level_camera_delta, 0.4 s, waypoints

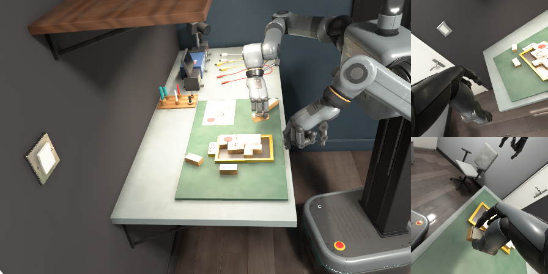R 131 736 1101, 2 100 1, -3 1 -100, 12, tips 15 26 123, 25 65 125, 6 44 65, -13 41 58. L 190 577 700, 1 100 0, 99 -1 12, 46, tips 17 -4 124, 27 -89 125, 6 -43 75, -13 -40 66. Camera 827, -7 60 80, 99 12 0

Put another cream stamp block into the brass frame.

R443502447500575501488t505519495i498481493m500501498r500500500 L500500500500500500501t500500500i499500500m500499499r500499499
